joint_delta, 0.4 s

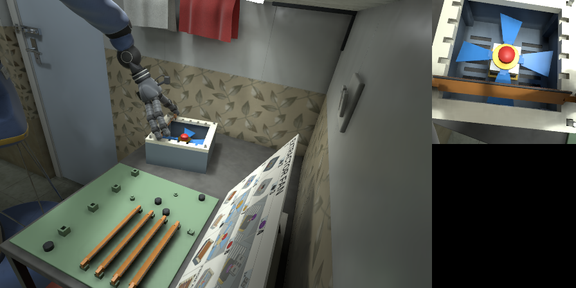R joints -9 129 5 136 -66 -11 -78, 575 -577 122, 37 -41 -84, -71 -70 3, 152, tips 0 -107 167, 15 101 171, -15 106 169. Torso joints 532. Base. Camera 142 -1279 521, 60 62 -50, 76 -65 11

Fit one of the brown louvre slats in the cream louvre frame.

R496499500500501496500500t500502501i500500500m500497502 B500500500
